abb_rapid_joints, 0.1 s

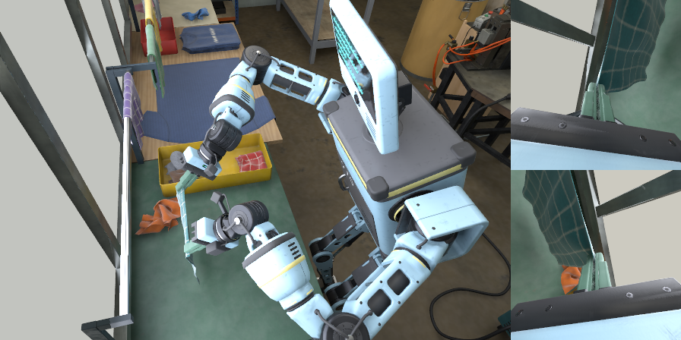R joints 132 30 -106 101 64 -58 -11, 625 -83 299, 70 18 -69, 70 1 71, 2. L joints 102 34 -67 105 49 -81 -28, 619 119 296, 70 -16 -69, -70 -1 -71, 2. Torso joints 445. Base. Camera 564 574 1086, -16 -64 -75, -97 22 2
T_ROB_R: MoveAbsJ [132.4,30.0,-105.6,101.4,63.6,-58.1,-11.4], vmax, fine, tool0;
T_ROB_R: g_MoveTo 1.8;
T_ROB_L: MoveAbsJ [102.0,33.8,-66.9,105.2,48.8,-81.1,-27.6], vmax, fine, tool0;
T_ROB_L: g_MoveTo 1.7;
Set_torso [445.2];
Set_base [0.0,0.0,0.0];

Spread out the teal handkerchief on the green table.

T_ROB_R: MoveAbsJ [132.5,30.0,-105.6,101.4,63.7,-58.1,-11.5], vmax, fine, tool0;
T_ROB_R: g_MoveTo 0.0;
T_ROB_L: g_MoveTo 2.2;
Set_base [0.2,0.1,0.0];
